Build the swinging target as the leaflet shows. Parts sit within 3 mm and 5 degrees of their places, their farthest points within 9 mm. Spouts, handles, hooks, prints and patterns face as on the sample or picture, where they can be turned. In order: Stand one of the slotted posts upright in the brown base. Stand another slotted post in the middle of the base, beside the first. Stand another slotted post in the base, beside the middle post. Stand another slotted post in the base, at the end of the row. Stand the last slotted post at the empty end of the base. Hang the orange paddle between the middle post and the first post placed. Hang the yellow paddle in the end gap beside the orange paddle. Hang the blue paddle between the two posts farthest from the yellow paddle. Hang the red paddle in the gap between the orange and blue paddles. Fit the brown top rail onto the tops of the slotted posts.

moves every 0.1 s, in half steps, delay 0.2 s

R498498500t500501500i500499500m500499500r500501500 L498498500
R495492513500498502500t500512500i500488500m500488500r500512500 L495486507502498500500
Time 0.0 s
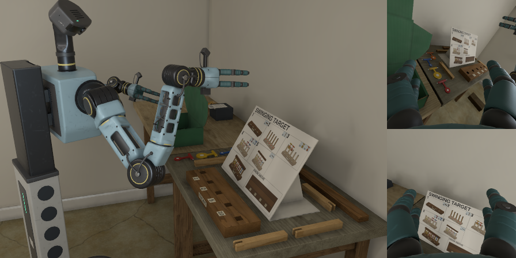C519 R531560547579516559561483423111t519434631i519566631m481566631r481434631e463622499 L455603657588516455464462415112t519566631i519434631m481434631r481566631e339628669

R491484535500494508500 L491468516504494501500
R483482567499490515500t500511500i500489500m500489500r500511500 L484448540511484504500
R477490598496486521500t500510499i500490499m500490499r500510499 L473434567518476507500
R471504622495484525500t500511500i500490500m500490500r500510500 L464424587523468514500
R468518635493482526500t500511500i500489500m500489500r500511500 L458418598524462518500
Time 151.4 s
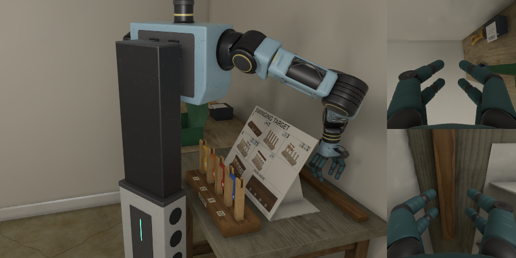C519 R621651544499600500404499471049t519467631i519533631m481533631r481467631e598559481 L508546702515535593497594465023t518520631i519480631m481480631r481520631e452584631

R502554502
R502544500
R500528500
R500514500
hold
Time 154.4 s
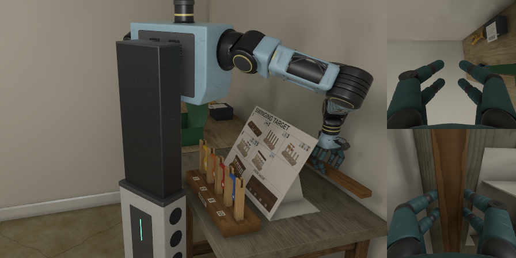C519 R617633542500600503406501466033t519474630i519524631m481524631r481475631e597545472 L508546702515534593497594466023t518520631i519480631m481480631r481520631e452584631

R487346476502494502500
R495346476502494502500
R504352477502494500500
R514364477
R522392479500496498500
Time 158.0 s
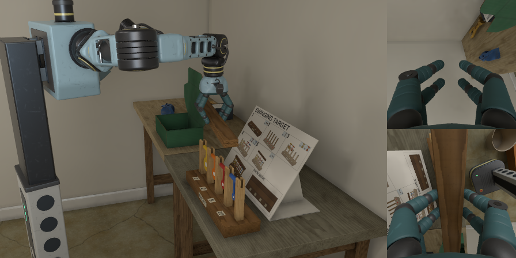C519 R512584518502600504401503484033t519474630i519524631m481524631r481475631e462525456 L449546710539535585488594467023t518520631i519480631m481480631r481520631e377584657

hold
hold
hold
hold
hold
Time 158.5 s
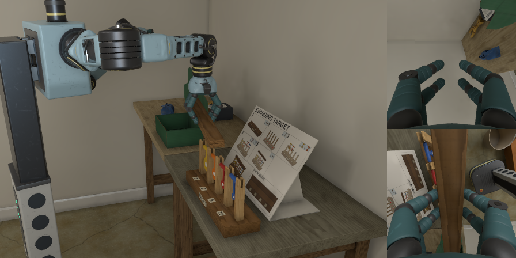C519 R508585518502600504401503485033t519474630i519524631m481524631r481475631e459525456 L448546711540535585488594468023t518520631i519480631m481480631r481520631e375584658

hold
hold
hold
hold
hold
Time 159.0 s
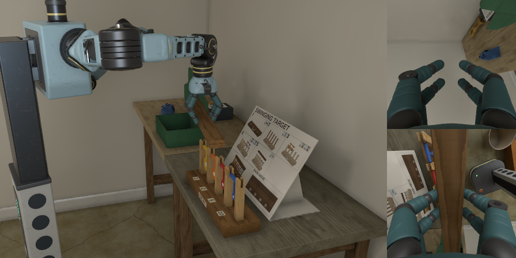C519 R507584518502600504401503485033t519474630i519524631m481524631r481475631e458525456 L447546711540535585488594468023t518520631i519480631m481480631r481520631e375584658

hold
hold
R507514495498494500500
R518536490496490499500
R521572494494484501500
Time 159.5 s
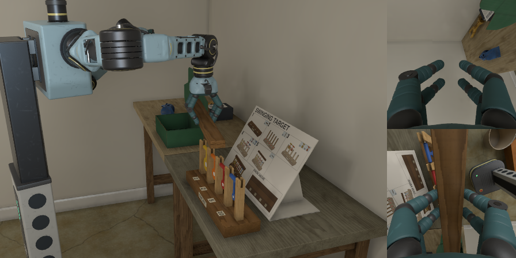C519 R508585518502600504401503485033t519474630i519524631m481524631r481475631e459525456 L448546711540535585488594468023t518520631i519480631m481480631r481520631e375584658

R516600501494480501500
R507618507494480501500
R500618508496482501500
R495600507498486500500
R493576504498490500500
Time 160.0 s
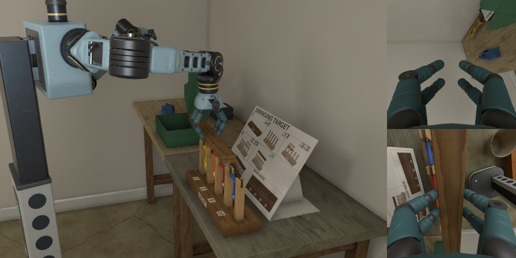C519 R512602517501600501403501474033t519474630i519524631m481524631r481475631e464532459 L448546711540535585488594468023t518520631i519480631m481480631r481520631e375584658

R495544503
hold
hold
R496498501
Rt500525490i500459476m500459476
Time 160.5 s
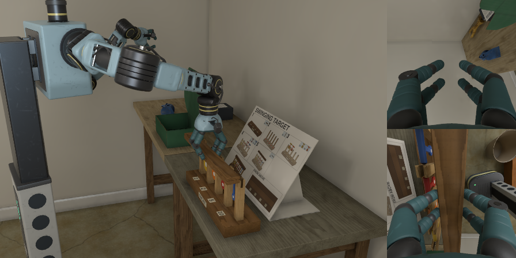C519 R511614518500600500405500468033t519474630i519524631m481524631r481475631e466537461 L448546711540535585488594468023t518520631i519480631m481480631r481520631e374584658

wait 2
R511500516
R525502534500502500500
R536504550
R542504555500504500500
R539506553
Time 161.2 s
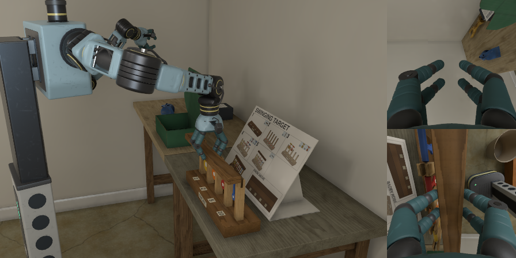C519 R514615521500600500405500469033t519474630i519524631m481524631r481475631e469542464 L448546711540535585488594468023t518520631i519480631m481480631r481520631e375584658

R536508548
R523516534502502498500
R512522520
R502528508
R498530500
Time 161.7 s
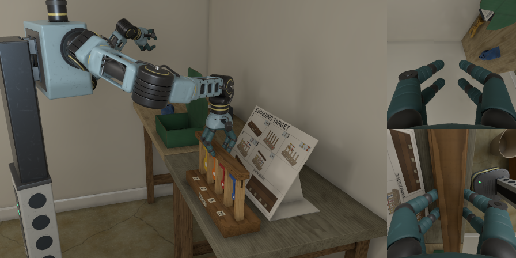C519 R521618531499600500404500471033t519474630i519524631m481524631r481475631e474550472 L448546711540535585488594468023t518520631i519480631m481480631r481520631e374584658

R496530499
R498528498
R498520500
R498516498
R498508498t500526490i500460478m500460478
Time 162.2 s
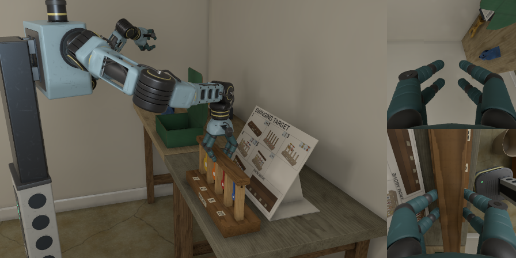C519 R522622531501600501404501471033t519474630i519523630m481524630r481474631e474552472 L447546711540534585488594468023t518520631i519480631m481480631r481520631e374584658

R498498498
hold
R498498498
hold
hold
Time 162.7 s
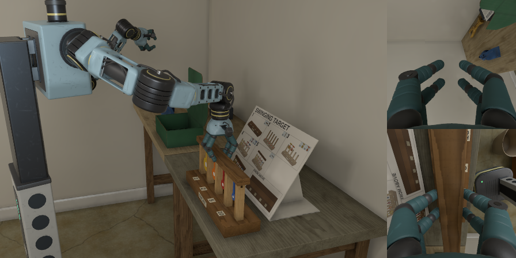C519 R522622531500600500404500471033t519474630i519523630m481523630r481474631e474552472 L448546711540535585488594468023t518520631i519480631m481480631r481520631e375584658

hold
Rt500520493i500468485m500468485r500534485
Rt500507499i500488497m500488497r500512497
Rt500499500i500501500m500501500r500499500
Rt500497500i500503500m500503500r500497500
Rt500495500i500505500m500505500r500495500
Rt500492501i500510500m500510500r500492500
hold
Rt500497501m500506500r500496500
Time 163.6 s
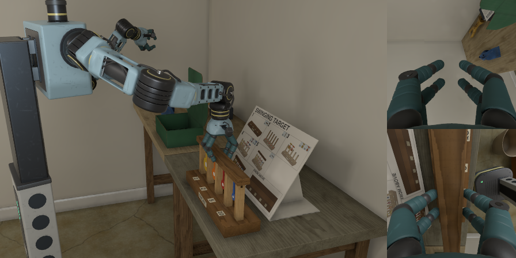C519 R522622531500600500404500471041t519469630i519527631m481528631r481470631e474552472 L448546711540535585488594468023t518520631i519480631m481480631r481520631e374584658

R498494500i500503500
R496476501
R491452498
R472432491
R452422485
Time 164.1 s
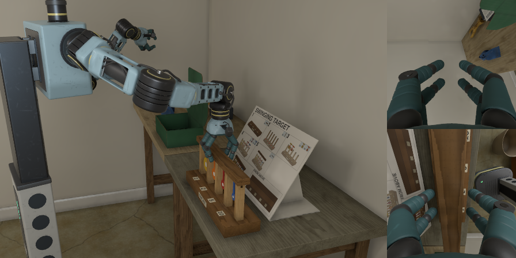C519 R521620531500600501404500471053t519465631i519535631m481535631r481465631e474551471 L448546711540535585488594468023t518520631i519480631m481480631r481520631e374584658

R433418479
R420418475
R413418474
R413420474
R422430477
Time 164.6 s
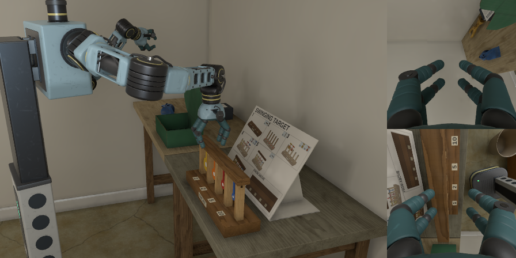C519 R511605528501600501404501471054t519465631i519535631m481535631r481465631e468538462 L448546711540534585488594468023t518520631i519480631m481480631r481520631e374584658

R435444482
R457464488
hold
hold
hold
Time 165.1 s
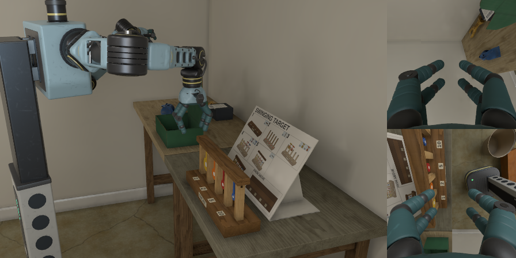C519 R498593524501600500404501471054t519465631i519535631m481535631r481465631e461527457 L448546711540535585488594468023t518520631i519480631m481480631r481520631e375584658

hold
hold
hold
hold
hold
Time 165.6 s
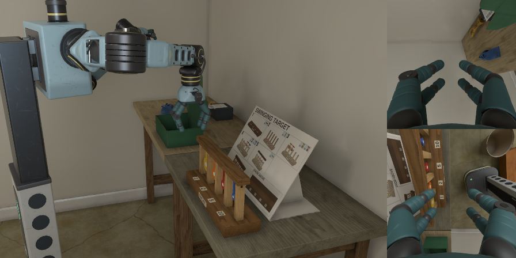C519 R498593524500600501404500471054t519465631i519535631m481535631r481465631e460527457 L448546711540535585488594468023t518520631i519480631m481480631r481520631e375584658

hold
hold
hold
hold
hold
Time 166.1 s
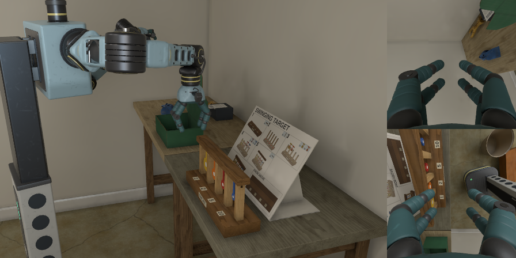C519 R498593524500600501404500471054t519465631i519535631m481535631r481465631e461527457 L448546711540535585488594468023t518520631i519480631m481480631r481520631e375584658

done
